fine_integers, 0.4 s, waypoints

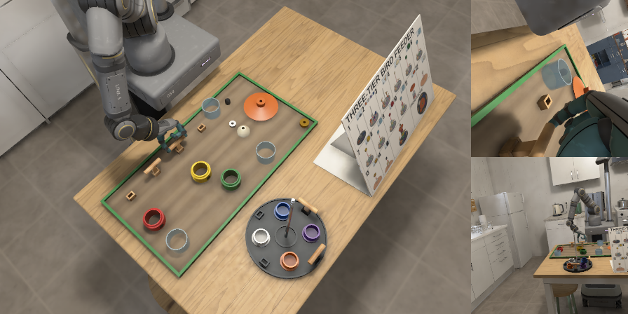R 269 -132 63, 28 0 -96, 1 100 0, 38, tips 13 5 104, 12 74 105, 5 37 61. Base. Camera 811 -401 1001, -35 32 -88, 76 65 -7
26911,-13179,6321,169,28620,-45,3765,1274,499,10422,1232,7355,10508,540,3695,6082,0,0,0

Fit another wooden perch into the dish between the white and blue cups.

26967,-13169,8063,168,28619,-44,2265,1274,1400,10422,1332,6355,10508,541,3695,5627,-24,-12,0
